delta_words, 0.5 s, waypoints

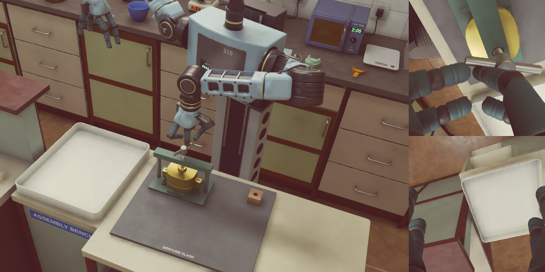R -296 659 1289, 0 100 0, 80 0 -60, 112, tips 19 -66 131, 19 66 131, -19 66 131, -19 -66 131. L 7 856 1011, -1 100 -1, -68 -1 -74, 0, tips 1 3 133, 19 -13 106, -19 -12 105, -19 13 105. Base. Camera 1036, 4 63 77, 100 -7 0

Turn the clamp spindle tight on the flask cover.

R near 1 tipaway 0 L right 8 up 20 near 25 tipaway 0t499495498i500500500m500499500r500500500 B500500500
